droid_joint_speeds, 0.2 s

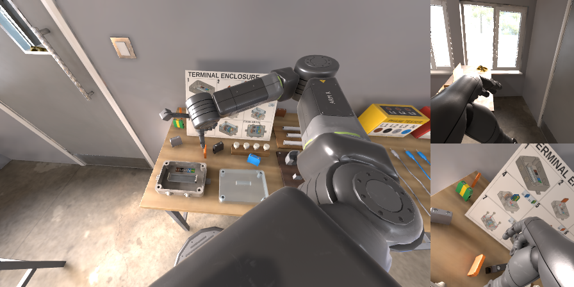R joints 95 49 -99 130 55 -98 112, 406 -209 134, -1 0 -100, 84 -54 -1, 59, tips 15 -5 125, 15 93 126, 6 44 74, -10 40 66, -22 39 59. L joints 76 122 -30 139 76 -71 102, 294 445 448, 74 -9 -66, -40 -86 -33, 96, tips 15 12 123, 21 -106 124, 4 -106 125, -13 -107 122, -28 -104 102. Torso joints 346. Base. Head -32 50. Camera 59 -40 552, 53 -34 -78, -54 -84 1

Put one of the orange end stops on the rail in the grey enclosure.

[-0.32, -0.03, -0.23, -0.07, -0.43, 0.19, 0.15, 0.48, 0.000, 0.016, -0.002, 0.000, 0.010, -0.001, 0.000, 0.000, 0.000, 0.000, 0.000, 0.000, 0.000, 0.000, 0.000, 0.04, 0.03, -0.13, 0.06, -0.07, 0.06, 0.04, 0.00, 0.000, 0.000, 0.000, 0.000, 0.000, 0.000, 0.000, 0.000, 0.000, 0.000, 0.000, 0.000, 0.000, 0.000, 0.000, 0.024, 0.000, 0.000, 0.00, 0.00, 0.00]
